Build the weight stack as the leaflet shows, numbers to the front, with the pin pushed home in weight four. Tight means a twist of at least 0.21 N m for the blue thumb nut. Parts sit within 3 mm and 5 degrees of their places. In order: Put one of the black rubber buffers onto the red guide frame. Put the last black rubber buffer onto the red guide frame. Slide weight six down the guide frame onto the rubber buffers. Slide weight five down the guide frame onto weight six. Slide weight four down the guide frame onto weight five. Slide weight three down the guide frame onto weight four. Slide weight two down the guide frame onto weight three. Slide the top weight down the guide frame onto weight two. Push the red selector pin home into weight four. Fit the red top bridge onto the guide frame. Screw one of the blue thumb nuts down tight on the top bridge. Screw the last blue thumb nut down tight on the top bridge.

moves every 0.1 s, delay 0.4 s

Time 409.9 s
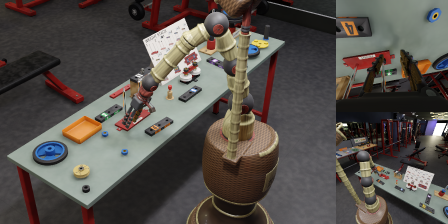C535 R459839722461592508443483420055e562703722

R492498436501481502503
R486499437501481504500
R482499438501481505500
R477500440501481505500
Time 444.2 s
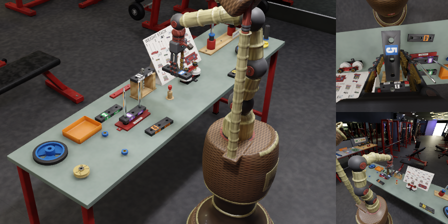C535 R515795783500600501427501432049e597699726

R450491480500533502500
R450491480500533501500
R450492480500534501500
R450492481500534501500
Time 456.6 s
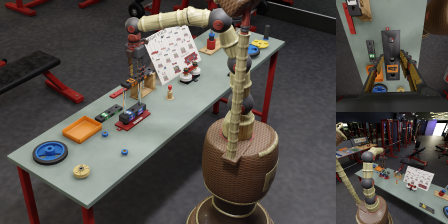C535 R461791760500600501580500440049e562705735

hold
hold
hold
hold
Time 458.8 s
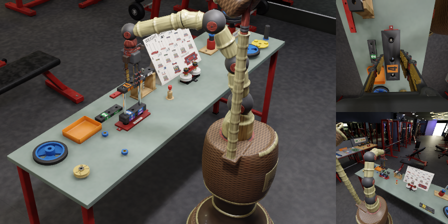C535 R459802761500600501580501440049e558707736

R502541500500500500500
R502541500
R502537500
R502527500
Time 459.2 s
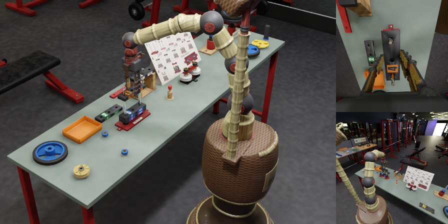C535 R459816761499600501580501440049e555709737

R502518500
R502510500
R502507500
R502502500
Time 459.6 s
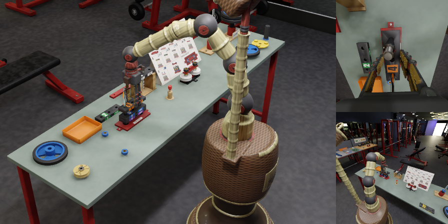C535 R459833761500600501580501440049e549713738

hold
hold
R502500500500500500514
hold
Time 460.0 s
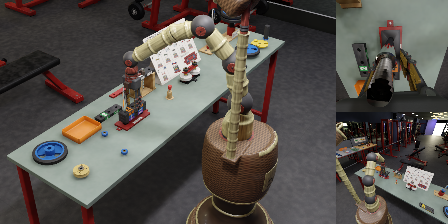C535 R459838761499600501580501440049e547714738

hold
hold
hold
hold
hold
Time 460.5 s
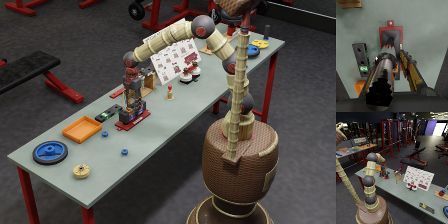C535 R459838761499600501580501440051e547715738

hold
R501492501
R501480501
R504466504500505500509
R510458510499512500500
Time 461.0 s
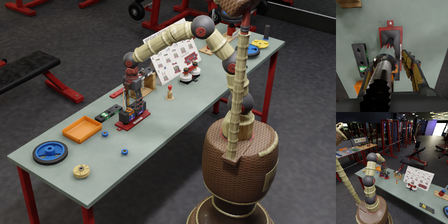C535 R459838761499600501580501440063e547715738

R521464523500519505510
R533479538502524511500
R542492547504527515500
R544496550505528517500
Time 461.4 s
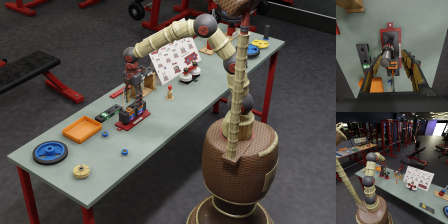C535 R461827763499600501575501434064e552711738

R543497549505527515500
R543498549504527513500
R543499550503527510500
R544499551501526507500
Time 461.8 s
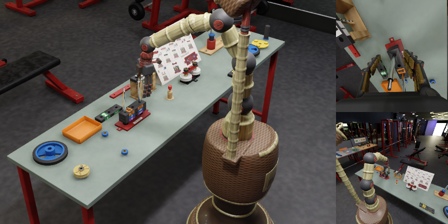C535 R476821781481598508545516412073e573705737

R545499551500526505500
R545499550499527503500
R545499550498527503500
R544499550498526503500
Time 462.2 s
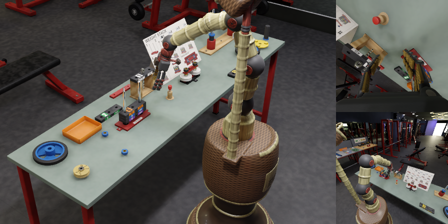C535 R493821801471594520506523403073e586703734

R545499550498526503500
R544499550499526503500
R544499551499527504500
R545499550500527505500
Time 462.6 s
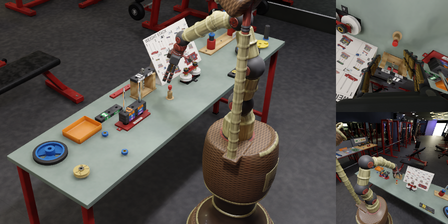C535 R511821821474593527469518407073e588703736

R545499550500526505500
R546500549500526505500
R546502548501527506500
R548503545501527506500
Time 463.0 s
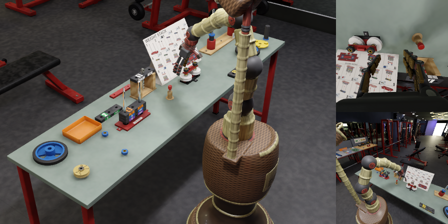C535 R529821842479592533436512424073e588704742

R551506541501527506500
R554509538501527506500
R555512534501527507500
R556515529500526507500
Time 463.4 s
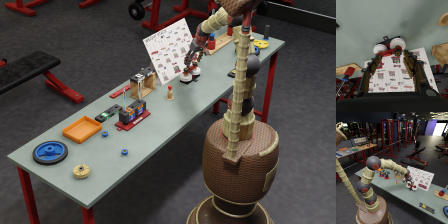C535 R548822862484590539412504453073e589706750

R558517526499526506500
R559519522497526505500
R559520521495526504500
R559521520491526503500
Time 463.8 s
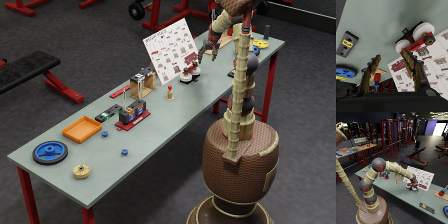C535 R571827876490589544401494489073e592708760

R558520519488526502500
R556520518486525501500
R548517515485522500500
R536512510484517498500
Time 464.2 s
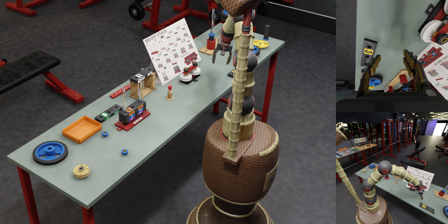C535 R595836885498592539404487526073e597713772

R522507505487511498500
R510502502493505498500
hold
hold
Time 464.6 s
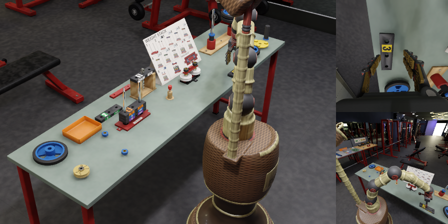C535 R615843892506598517418495556073e603722790

hold
hold
hold
hold
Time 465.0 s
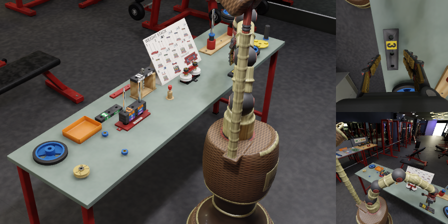C535 R618844893508599511420500560073e603725794

R499498498
R498498497
hold
hold
hold
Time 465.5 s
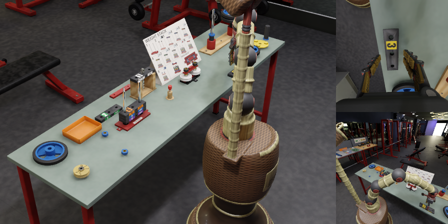C535 R618844893508599511420500560073e603725794

R501507499501500500495
R501514500501500500490
R502518499
R502514501501500500485
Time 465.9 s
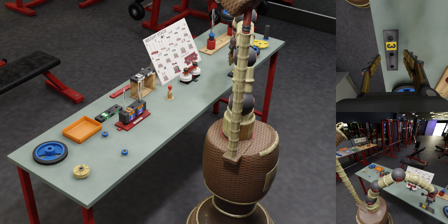C535 R617844892508599511420500560073e603725793

R501513499
R501511499
R501507499
hold
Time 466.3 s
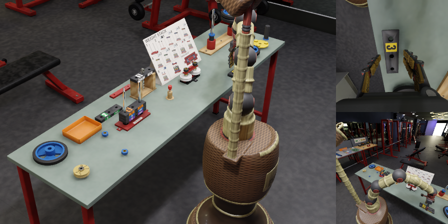C535 R618850893508599511420500560072e604728796

hold
R500497499500500500480
hold
R500498499
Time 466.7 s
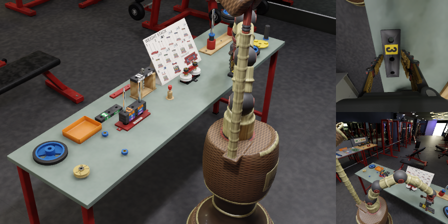C535 R618855893508599512420499560058e604729797

hold
hold
hold
hold
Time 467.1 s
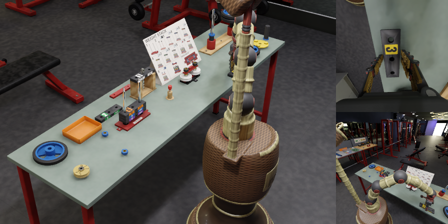C535 R618854893508599512420499560058e604729798

hold
hold
hold
R499487498
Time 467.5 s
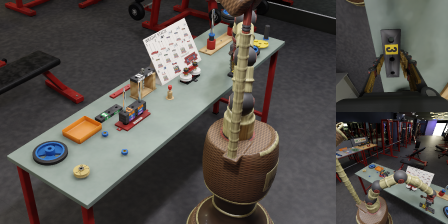C535 R618854893508599512420500560049e604729798

R496477496
R488466490
R478460480
R466460470
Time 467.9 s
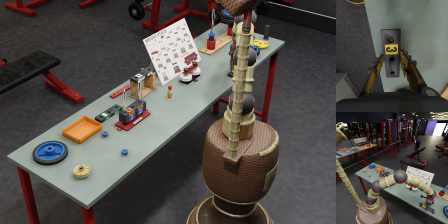C535 R618854893508599512420500560049e604729797

R458462464
R454465461
R454465461
R454465461
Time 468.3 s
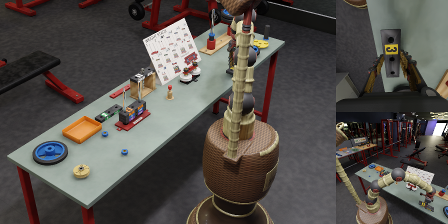C535 R611843888508599512420499560049e600720786

R454465461
R454464461
R453464460
R453464460
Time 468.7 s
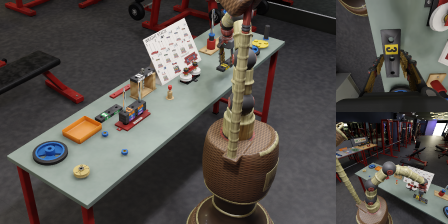C535 R592830872508599512420499560049e593711769

R453465460
R454465461
R453465461
R453467460
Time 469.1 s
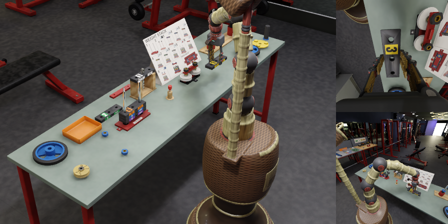C535 R573818856508599512420499560049e590705753

R452469459
R451472459
R449475458
R448479457
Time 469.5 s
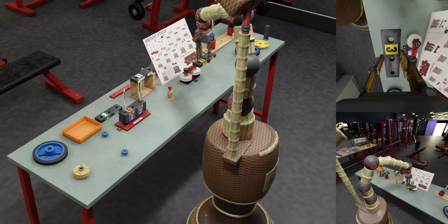C535 R554805839508599512420499560049e590702740

R448483457
R448487456
R448489456
R448491456
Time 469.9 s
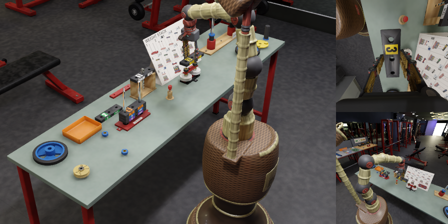C535 R533796822508599512420499560049e590701734

R448492456
R448493456
R447492457
R447492457
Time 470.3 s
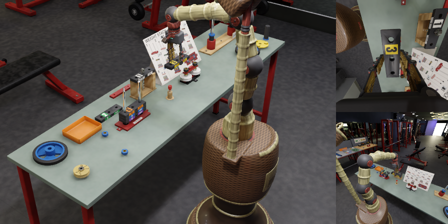C535 R512792804508599512420499560049e586701734

R448492456
R448492456500499501500
R449492457
R452493460
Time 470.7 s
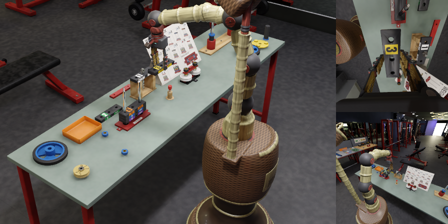C535 R490791786508599512420499560049e576702735

R458496465
R470502475
R482507485
R493505494
